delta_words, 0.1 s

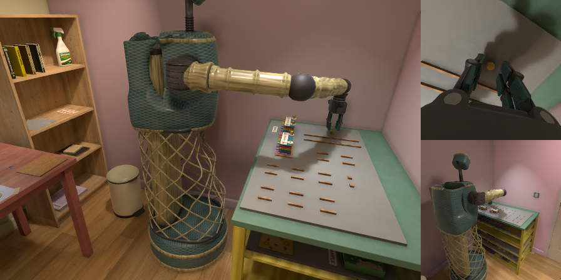R 711 569 1386, 0 100 0, 99 0 -16, 36. Base. Camera 632, 0 43 90, 100 0 0

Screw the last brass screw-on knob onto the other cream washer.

R right 0 ccw 1 B500500500
